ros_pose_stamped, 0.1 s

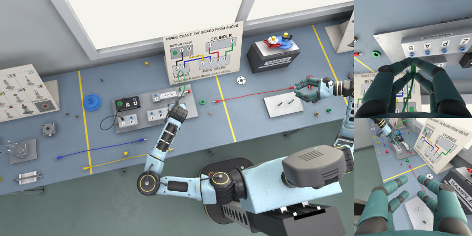R 402 -235 290, 37 74 -56, 89 -45 -1, 18, tips 19 -17 131, 19 17 131, -19 17 131, -19 -17 131. L 494 311 122, 42 -8 -90, 18 98 0, 0, tips 19 5 131, 19 -6 131, -19 -8 132, -19 9 132. Base. Camera 114 402 1302, 27 -7 -96, -22 -97 0
right_pose: {position: {x: 0.4021, y: -0.2354, z: 0.2897}, orientation: {x: -0.752, y: -0.462, z: -0.399, w: 0.249}}
right_gripper: {position: 0.0178}
right_thumb: {thumb_x: 0.0186, thumb_y: -0.0173, thumb_z: 0.1308}
right_index: {index_x: 0.0186, index_y: 0.0167, index_z: 0.1312}
right_middle: {middle_x: -0.0186, middle_y: 0.0172, middle_z: 0.1310}
right_ring: {ring_x: -0.0186, ring_y: -0.0173, ring_z: 0.1314}
left_pose: {position: {x: 0.4939, y: 0.3106, z: 0.1221}, orientation: {x: 0.087, y: 0.972, z: -0.019, w: 0.218}}
left_gripper: {position: 0.0000}
left_thumb: {thumb_x: 0.0186, thumb_y: 0.0047, thumb_z: 0.1309}
left_index: {index_x: 0.0186, index_y: -0.0065, index_z: 0.1313}
left_middle: {middle_x: -0.0186, middle_y: -0.0080, middle_z: 0.1315}
left_ring: {ring_x: -0.0186, ring_y: 0.0087, ring_z: 0.1317}
base: {forward: 0.0000, left: 0.0000, turn_left: 0.000}

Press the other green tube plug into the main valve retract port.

right_pose: {position: {x: 0.4018, y: -0.2355, z: 0.2899}, orientation: {x: -0.752, y: -0.462, z: -0.399, w: 0.249}}
right_gripper: {position: 0.0177}
right_middle: {middle_x: -0.0186, middle_y: 0.0173, middle_z: 0.1309}
left_pose: {position: {x: 0.4937, y: 0.3105, z: 0.1222}, orientation: {x: 0.086, y: 0.972, z: -0.020, w: 0.218}}
left_thumb: {thumb_x: 0.0186, thumb_y: -0.0031, thumb_z: 0.1274}
left_index: {index_x: 0.0186, index_y: 0.0061, index_z: 0.1251}
left_middle: {middle_x: -0.0186, middle_y: 0.0063, middle_z: 0.1251}
left_ring: {ring_x: -0.0186, ring_y: -0.0055, ring_z: 0.1252}
base: {forward: 0.0001, left: 0.0001, turn_left: 0.000}
